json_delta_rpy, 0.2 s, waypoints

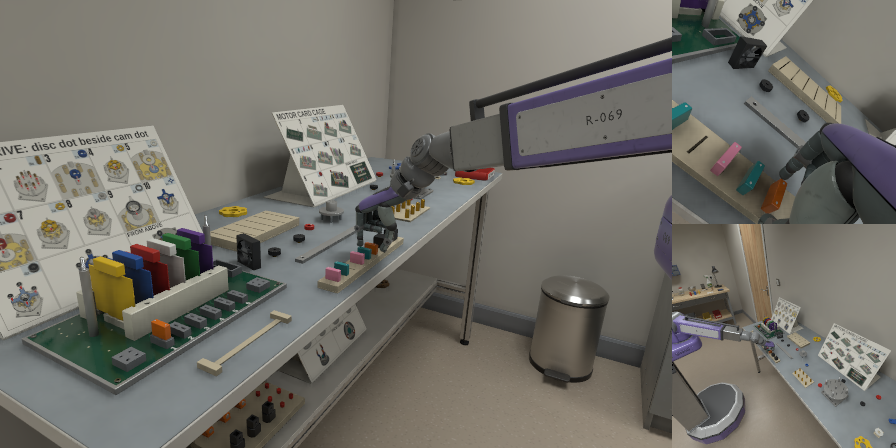R 562 -400 38, 0 0 -100, 98 -20 0, 21, tips 15 20 122, 15 75 123, 6 36 86, -8 31 78, -18 32 70. Base. Camera 336 520 394, 30 -90 -32, -95 -32 2

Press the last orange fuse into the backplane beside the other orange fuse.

{"arm": {"position": {"x": 0.2, "y": -0.3, "z": -2.7}, "rotation": {"roll": 0.0, "pitch": 0.1, "yaw": -0.5}, "thumb": {"thumb_x": 0.1, "thumb_y": -0.5, "thumb_z": -0.3}, "index": {"index_x": -0.1, "index_y": 0.7, "index_z": -0.2}, "middle": {"middle_x": 0.0, "middle_y": 0.1, "middle_z": 0.2}, "ring": {"ring_x": -0.2, "ring_y": -0.3, "ring_z": -0.8}, "little": {"little_x": 0.1, "little_y": 0.2, "little_z": 0.6}}, "base": {"forward": 0.0, "left": 0.3, "turn_left": 0.0}}
